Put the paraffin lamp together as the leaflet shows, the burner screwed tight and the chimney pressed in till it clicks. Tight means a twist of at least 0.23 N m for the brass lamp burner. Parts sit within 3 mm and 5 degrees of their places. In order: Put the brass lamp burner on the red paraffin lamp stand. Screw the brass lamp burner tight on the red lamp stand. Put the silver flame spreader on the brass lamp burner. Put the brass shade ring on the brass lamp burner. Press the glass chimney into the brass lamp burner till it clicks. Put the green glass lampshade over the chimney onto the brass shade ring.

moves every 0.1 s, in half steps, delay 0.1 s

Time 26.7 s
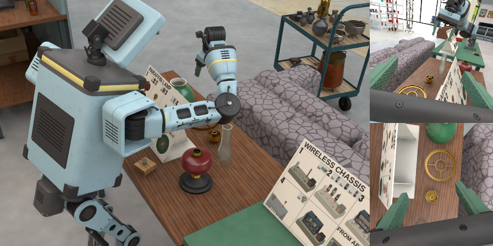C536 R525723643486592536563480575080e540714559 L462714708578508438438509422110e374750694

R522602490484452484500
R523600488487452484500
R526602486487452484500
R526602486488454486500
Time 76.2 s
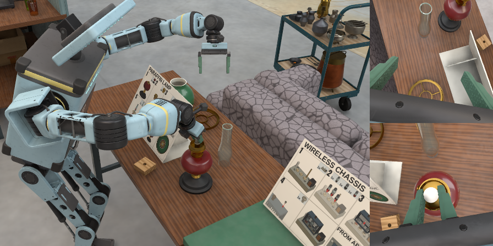C536 R518755567534587537573500432022e448690492 L536729650502585447400500497110e465703705

Le492466502
Le494470501
Le493468499
Le494468497
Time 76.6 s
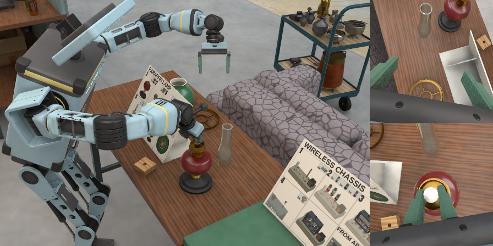C536 R518755567534587537573500432022e448690492 L536729650502585447400500497110e464696705

Le494464494
Le494468494
hold
hold
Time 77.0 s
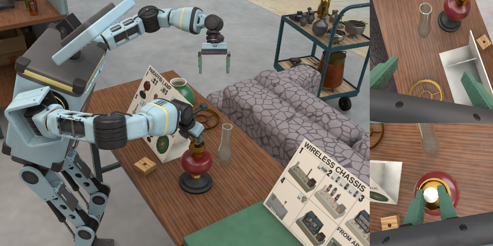C536 R518755567534587537573500432022e448690492 L536729650502585447400500497110e462688704

hold
hold
R500500500500502500523 L488502511502490499476
L475508525502480499500
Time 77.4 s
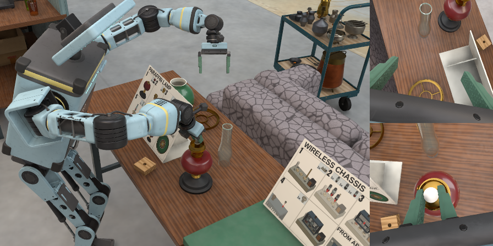C536 R518755567534587537573500432025e448690492 L535729650502585447400500496109e462688704

L462522543500474500500
R497496499 L457538555500472500500
R493482490 L465556560500478500500e447514561
R485466476500504500500 L473570560503488501500e460524547
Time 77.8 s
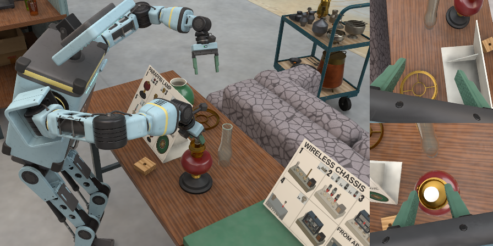C536 R518754566534587536573500431045e448690492 L527735660513585449403501477086e452689718

R479474445500522500500 L485578556e477534533
R477492417499542498500 L494584551501504502500e488536520
R479512402499554498500 L499590548501510502500e499538510
R480524401500560500500 L503590546503512501500e508540502
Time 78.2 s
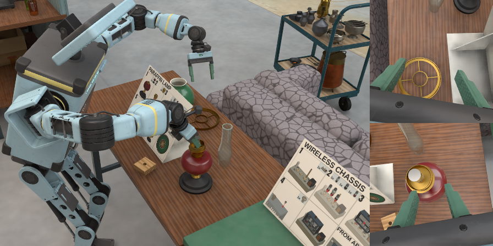C536 R514750555541586530560499420045e440685484 L524750671513586450403500475086e446695726

R483530402500562500500 L508586544502514499500e510534497
R480534401499560498500e466528459 L507590542502516499500
R480536401499560498500e469536460 L506592540502516499500
R480534401499562498500e474530469 L507590535500514500500
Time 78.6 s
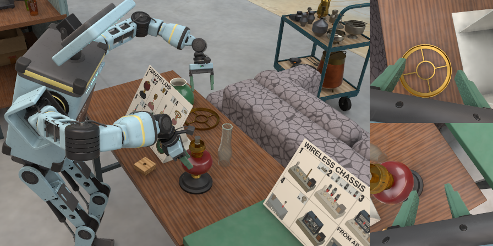C536 R509757531551586506513499401045e431687475 L525773682507586450401500487086e448704725

R480534401499562498500e476538468 L507592530501512502500
R479534402499560498500 L505592522503510501500
R478532405497558499500 L503578510502506499500
R478526414499554498500 L502558499501504497500
